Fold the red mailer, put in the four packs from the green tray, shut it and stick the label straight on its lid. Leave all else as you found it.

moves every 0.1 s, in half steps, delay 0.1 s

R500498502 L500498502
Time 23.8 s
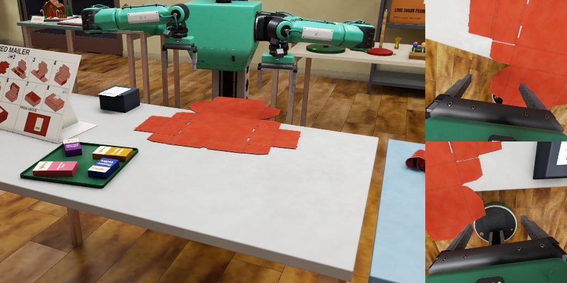C523 R466606685501600500404500527110e378562711 L557614636500600500404500527110e641571675

R500492502 L500492502
R500480502e500484500 L500480502e496482497
R500468502e500470500 L497466504e496468497
R499464504e498466500 L497462504e496464497
R497476504e498478500 L499474504e496476499
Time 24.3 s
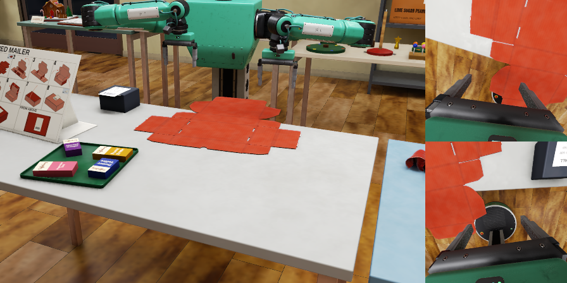C523 R466601685500600500404500527110e378558711 L557609636500600500404500527110e641568675

R498490502
hold
hold
hold
hold
B501502500
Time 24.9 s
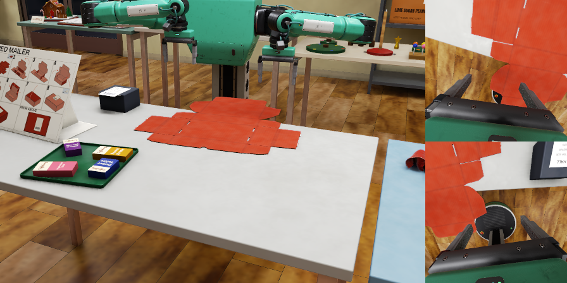C523 R466599685501600500404500527110e378555711 L557607636500600501404500527110e641565675

B503508498
B506519495
B509530492
B512539491
B515547489
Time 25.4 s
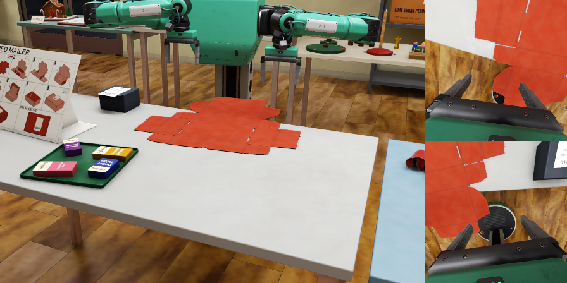C523 R472599681501600500404501529110e386556707 L562607631500600500404500529110e649565666

B517555487
B519561485
B521564484
B522565484
B521566484
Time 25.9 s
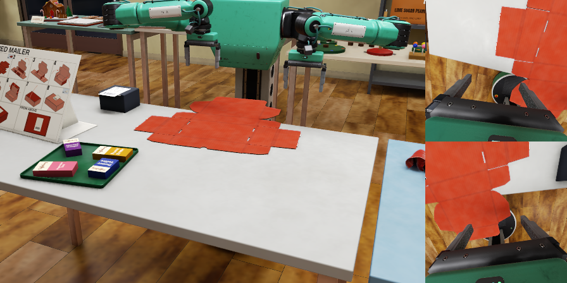C523 R492599667501600500406500533110e405555698 L580607613500600500406500533110e665565646

B520565484
B520562485
B518556487
B516549488
B513541490
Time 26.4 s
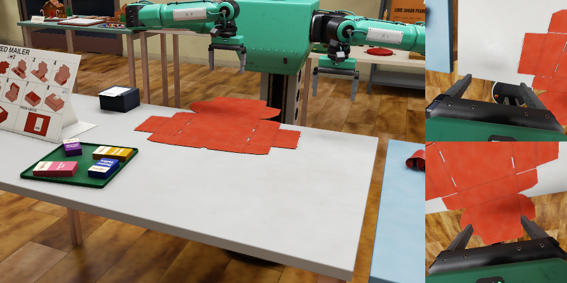C523 R516599647500600500408500539110e432555683 L601607587500600501408499538110e689565614

B510532492
B507522495
B504512497
hold
hold
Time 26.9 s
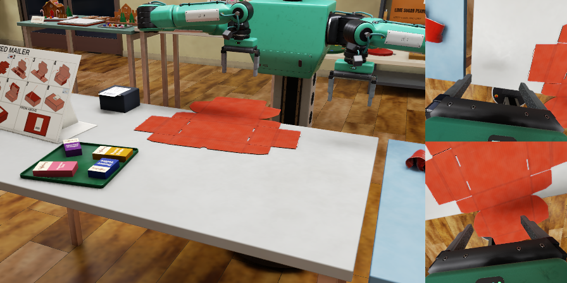C523 R524599640500600500409500541110e440555678 L607607579500600501409500540110e695565605

hold
hold
hold
hold
hold
